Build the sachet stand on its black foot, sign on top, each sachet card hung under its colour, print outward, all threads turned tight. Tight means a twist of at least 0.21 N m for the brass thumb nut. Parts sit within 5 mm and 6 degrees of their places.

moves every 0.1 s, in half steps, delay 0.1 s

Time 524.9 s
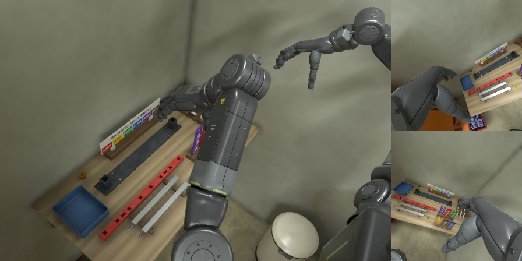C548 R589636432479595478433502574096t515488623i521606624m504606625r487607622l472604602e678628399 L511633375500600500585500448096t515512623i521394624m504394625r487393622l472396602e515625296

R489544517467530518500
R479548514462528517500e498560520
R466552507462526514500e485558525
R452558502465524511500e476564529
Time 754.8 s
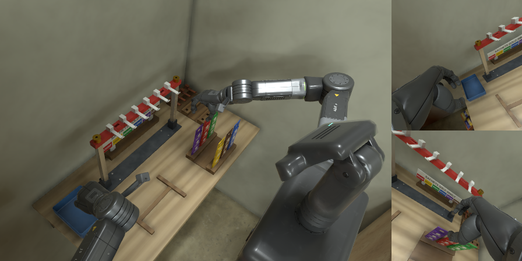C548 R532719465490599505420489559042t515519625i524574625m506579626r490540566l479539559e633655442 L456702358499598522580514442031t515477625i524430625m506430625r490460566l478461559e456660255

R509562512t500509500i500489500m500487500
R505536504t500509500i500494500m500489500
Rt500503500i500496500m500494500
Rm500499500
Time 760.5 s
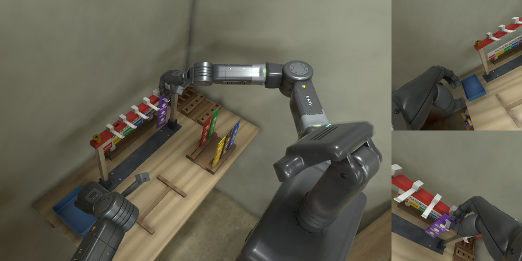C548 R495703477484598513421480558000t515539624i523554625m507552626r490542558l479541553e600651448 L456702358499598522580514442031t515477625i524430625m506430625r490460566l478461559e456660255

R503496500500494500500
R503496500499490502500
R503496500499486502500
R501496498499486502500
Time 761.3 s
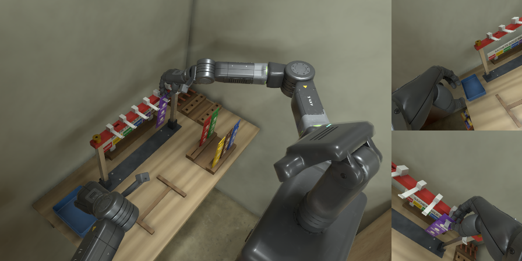C548 R495703477482598510416480551000t515539624i523554625m507552626r490542558l479541553e602651448 L456702358499598522580514442031t515477625i524430625m506430625r490460566l478461559e456660255

hold
Rt500503499i500499499m500499499
Rt500501500i500499500m500499500
Rt500499500i500501500m500501500
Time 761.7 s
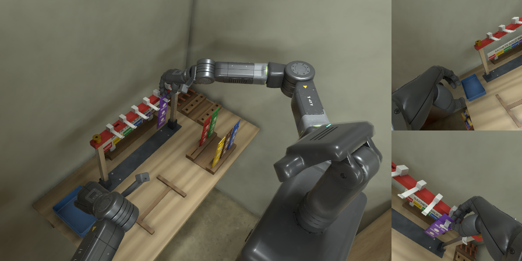C548 R495703477482598510416480551000t516538625i524555625m507553626r490542558l479541553e602651448 L456702358499598522580514442031t515477625i524430625m506430625r490460566l478461559e456660255

Rt500498500i500502500m500502500
Rt500498500i500503500m500503500
Rt500497500i500504500m500503500
Rt500496500i500504500m500507500r500500502l500500502
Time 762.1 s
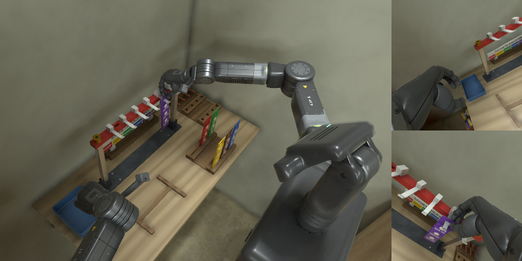C548 R495703477482598510416479551005t515536625i524557625m507555626r490542558l479541553e602651448 L456702358499598522580514442031t515477625i524430625m506430625r490460566l478461559e456660255

Ri500503500l500498503
Rr500497504l501498503
Rr500497504l501498503
R501484498l500500502
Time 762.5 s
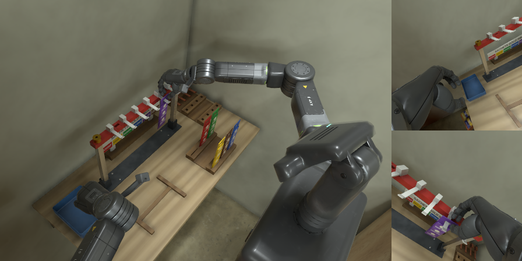C548 R495703477482598510416479551012t515533625i524560625m507561626r490539562l479538556e602651448 L456702358499598522580514442031t515477625i524430625m506430625r490460566l478461559e456660255

R501462498r500500502l500500502
R519454492m499499500r500500502
R548464482498502499500l500500502e545484497
R576492478498504496500r500501501e569496496
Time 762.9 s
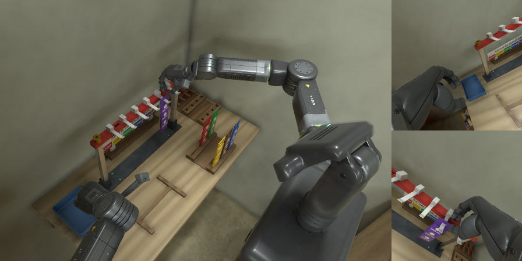C548 R499697476482598510417480551012t515533625i524560625m506561626r490539565l479538558e606649448 L455702358499598522580514442031t515477625i524430625m506430625r490460566l478461559e456660255

R592520483498506496500r500501501e580510492
R598544496497506495500e581516488
R595558506497506495500
R590560515497506495500
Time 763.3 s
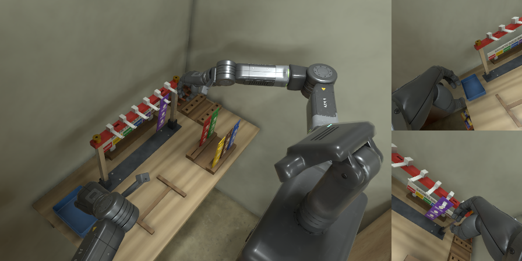C548 R518704474486599509418483555012t515533625i524560625m506560626r490540565l479539559e622651445 L456703358499598522580514442031t515477625i524430625m506430625r490460566l478461559e456661255

R589562519497506495500
R588564521497506495500
R588566521497506495500
R573564517498504496500
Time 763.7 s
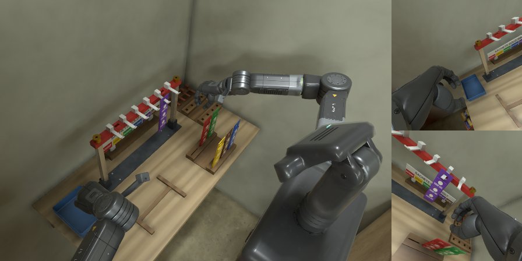C548 R538719479490599507420488559012t515533625i524560625m506560626r490540565l479539559e635655441 L456702358499598522580514442031t515477625i524430625m506430625r490460566l478461559e456660255

R547562512500504497500
R522548505
R507524501
hold
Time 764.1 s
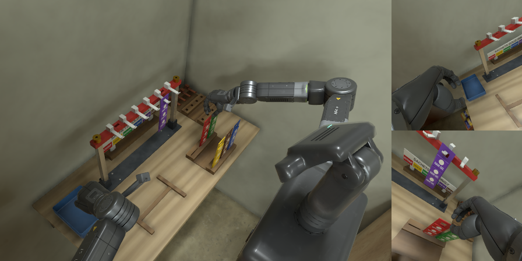C548 R543728480491599507421489560012t515533625i524560625m506560626r490540565l479539559e638657439 L456702358499598522580514442031t515477625i524430625m506430625r490460566l478461559e456660255

hold
hold
hold
hold
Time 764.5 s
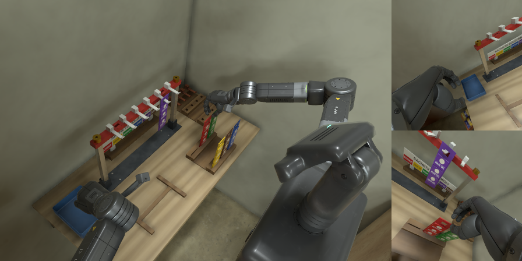C548 R543728480491599507421489560012t515533625i524560625m506560626r490540565l479539559e638657439 L456702358499598522580514442031t515477625i524430625m506430625r490460566l478461559e456660256

R497496498
hold
hold
hold
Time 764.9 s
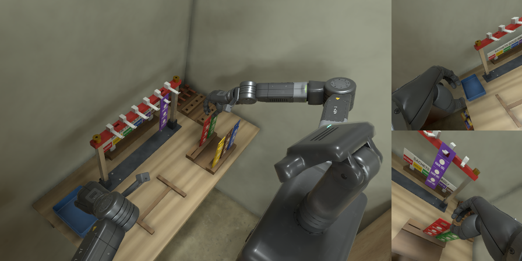C548 R542727480491599507421489560012t515533625i524560625m506560626r490540565l479539559e637657440 L456702358499598522580514442031t515477625i524430625m506430625r490460566l478461559e456660256

hold
hold
hold
hold
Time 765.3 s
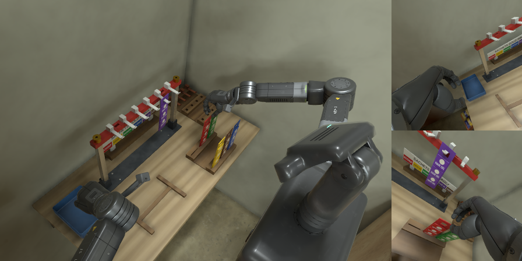C548 R542727480491599507421489560012t515533625i524560625m506560626r490540565l479539559e637657440 L456702358499598522580514442031t515477625i524430625m506430625r490460566l478461559e456660256

hold
Rt500497500i500503500m500503500
hold
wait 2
R501506498501498498500
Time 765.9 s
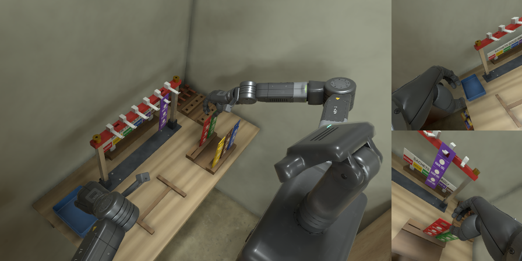C548 R542727480491599507421489560018t515530625i524563625m506563626r490540565l479539559e637657440 L456702358499598522580514442031t515477625i524430625m506430625r490460566l478461559e456660256

R501518498501496498500
R500526500
R500528500
R500522497
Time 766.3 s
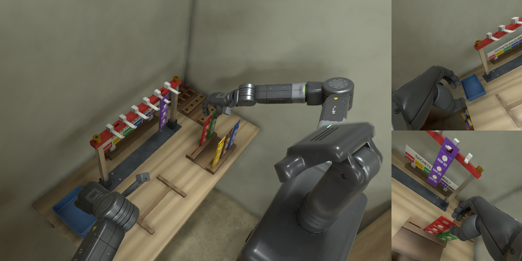C548 R543732480491599507420489559018t515530625i524563625m506563626r490540565l479539559e636658440 L456702358499598522580514442031t515477625i524430625m506430625r490460566l478461559e456660256

hold
hold
hold
Rt500505500i500497500m500496500
Rt500506500i500495500m500494500
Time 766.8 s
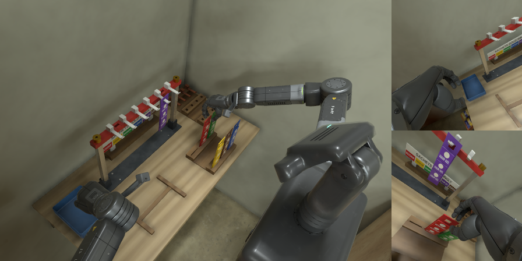C548 R543734480491599507420489559017t515531625i524563625m506563626r490540565l479539559e635658440 L456702358499598522580514442031t515477625i524430625m506430625r490460566l478461559e456660256

Rt500506500i500495500
Rt500505500i500495500m500494499
Rt500505500i500495500m500494500
Rt500505500i500495500m500494500
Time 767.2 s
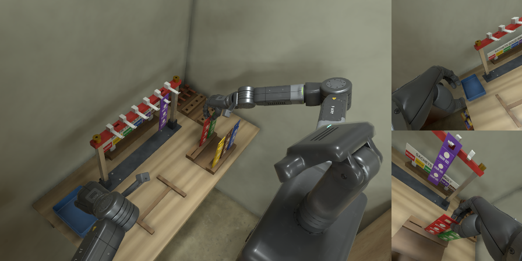C548 R543734480491599507420489559003t515538625i524556626m506555625r490540565l479539559e635658440 L456702358499598522580514442031t515477625i524430625m506430625r490460566l478461559e456660256

Rt500505500i500494500
Rt500504498i500499499m500498498
Rt500509496i499497498m500496497r500501499l500501499
Rt501514494i498496497m500494496r500500497l501500497
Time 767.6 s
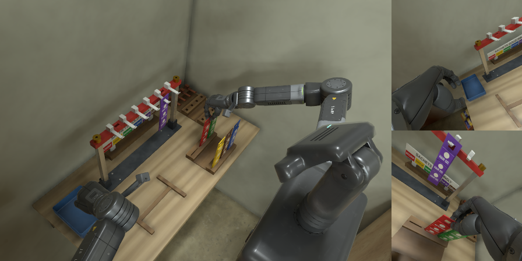C548 R543734480491599507420489559000t515539624i524554625m506553626r490540565l479539559e635658440 L456702358499598522580514442031t515477625i524430625m506430625r490460566l478461559e456660256

Rt501514494i498494497m500493496l501501497
Rt501513495r500500497
R500492497i499495498r500500497l501501497
R500474497
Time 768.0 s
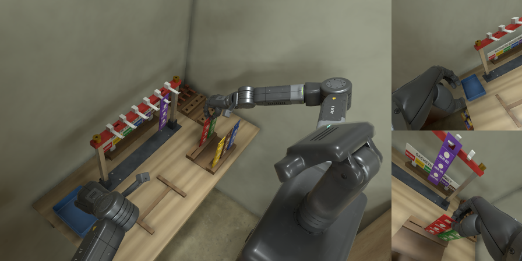C548 R543734480491599507420489559000t515540624i523553625m507553625r490540562l479540556e635658440 L456702358499598522580514442031t515477625i524430625m506430625r490460566l478461559e456660256

R497452495r500500497l500500498
R481440482r500500497l500500498
R462438465502500501500
R441448446e473488515
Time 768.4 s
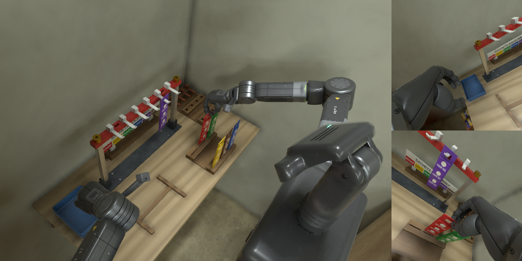C548 R539724477491599507420488559000t515540624i523554625m507553625r491540558l479540553e636657440 L456702358499598522580514442031t515477625i524430625m506430625r490460566l478461559e456660256

R428460433502500501500r499501498l500501498e455488518
R422466428500500503500e443490521
R422468428500500503500e438492520
R422466428r500502499l500501499e431492520
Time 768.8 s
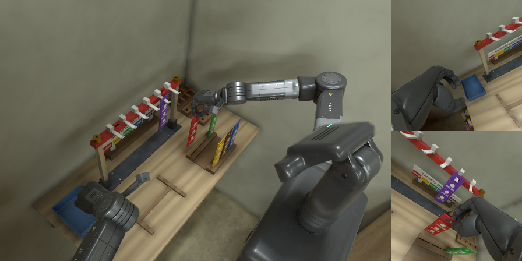C548 R524716464489599508420487559000t515540624i523554625m507553625r490541556l479541551e626654444 L456702358499598522580514442031t515477625i524430625m506430625r490460566l478461559e456660256

R423464427503498502500e425490517
R423466427e419488515
R423466427502500504500e413488510
R422466428e413490508
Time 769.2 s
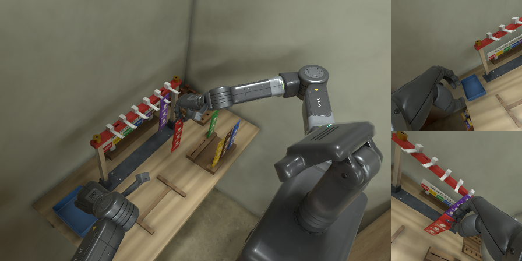C548 R507710450488599509420485558000t515540624i523554625m507553625r490542556l478542551e610652448 L456702358499598522580514442031t515477625i524430625m506430625r490460566l478461559e456660256

R425468428502500504500e406488500
R423468427e403484494
R423470427502500504500e402484489
R422472428
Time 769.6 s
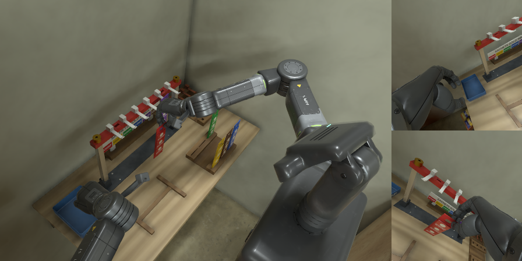C548 R489703434486598511421482558000t515540624i523554625m507553625r490542556l478542551e590649447 L456702358499598522580514442031t515477625i524430625m506430625r490460566l478461559e456660256

R425474428
R423482427502500501500
R422492434503500502500e402496463
R428498461
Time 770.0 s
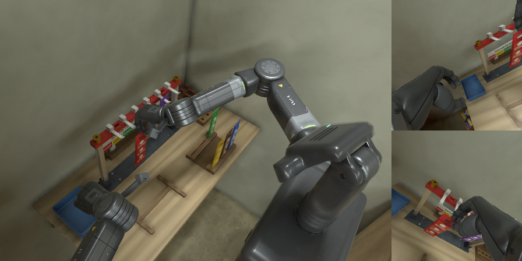C548 R474701422485598512421481558000t515540624i523554625m507553625r490542556l478542551e570648442 L456702358499598522580514442031t515477625i524430625m506430625r490460566l478461559e456660255

R442500490
R469502504
hold
R504496501
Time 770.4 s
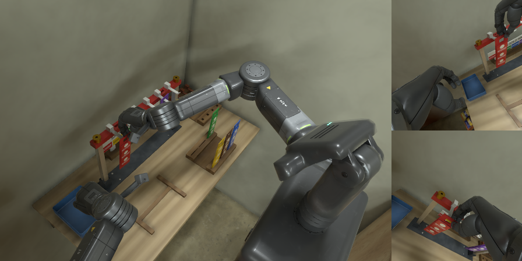C548 R466701421485598512421481558000t515540624i523554625m507553625r490542556l478542551e563649439 L455702358499598522580514442031t515477625i524430625m506430625r490460566l478461559e456659255

hold
hold
hold
hold
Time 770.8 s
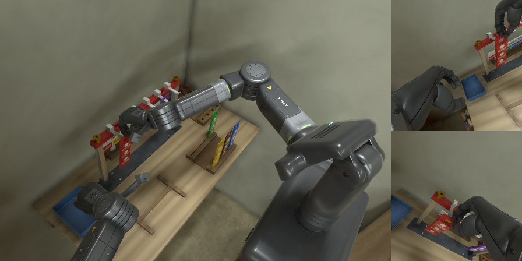C548 R466701421484598512421480558000t515540624i523554625m507553625r490542556l478542551e563649439 L455702358499598522580514442031t515477625i524430625m506430625r490460566l478461559e456659255

R503500502t502513496m499493497
hold
R504498501
hold
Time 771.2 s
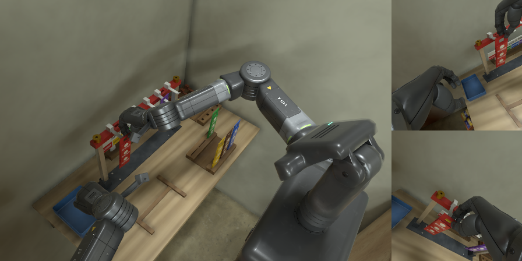C548 R466701421484598512421480558000t516541624i523554625m507553625r490542556l478542551e563649439 L455702358499598522580514442031t515477625i524430625m506430625r490460566l478461559e456659255

hold
R502498501500498500500
R498498503500490500500t501510496i500497499m499494497
R491498508502482501500t501509497
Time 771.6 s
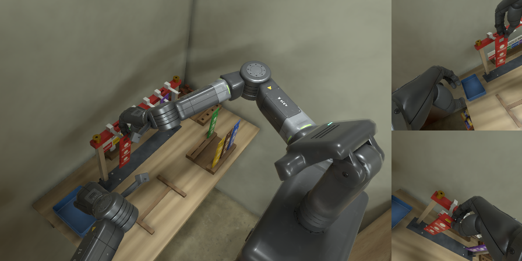C548 R466701421484598512419480556000t516541624i523554625m507553625r490542556l478542551e564649439 L455702358499598522580514442031t515477625i524430625m506430625r490460566l478461559e456659255

R486500512502486501500t501507497m499496497
R483504515t500506498m499496498
R482506514500502500500i499497499l500500501
R482506514500504500500t500506498m500497499r500500501
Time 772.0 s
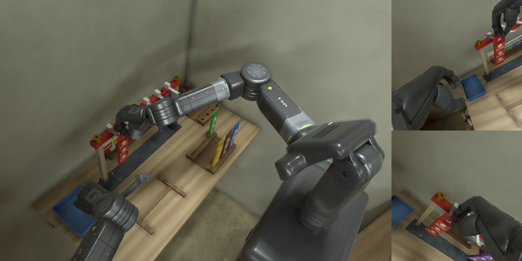C548 R462702424484598511416480551000t516540624i524555625m506553625r490542556l478542551e563650439 L456702358499598522580514442031t515477625i524430625m506430625r490460566l478461559e456659255

R482506514500506500500
R484504513500508500500t500505498
R491502508r500500501l501499501
hold
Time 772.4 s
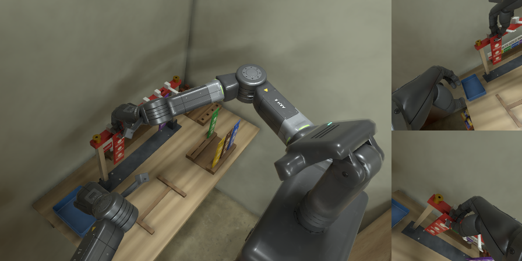C548 R459704427484598512419481555000t516540624i524554625m507553625r490542557l478541552e560651438 L455702358499598522580514442031t515477625i524430625m506430625r490460566l478461559e456659255

Ri500498500m499498499
hold
hold
Rt500503499i500499499m500499499
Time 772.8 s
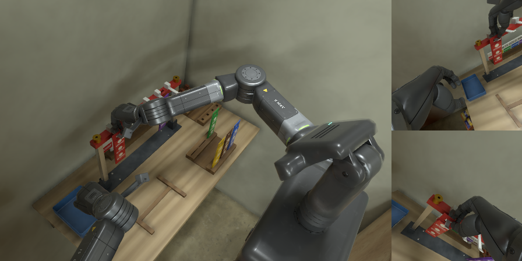C548 R459704427484598512419480555000t516540624i524555626m506553625r490542558l479541552e560651438 L456702358499598522580514442031t515477625i524430625m506430625r490460566l478461559e456659255

Rt500499500i500500499m501500500
Ri500501500m501501500
Rt500498500i500502500m500502500
Rt500498500i500503500m500502500
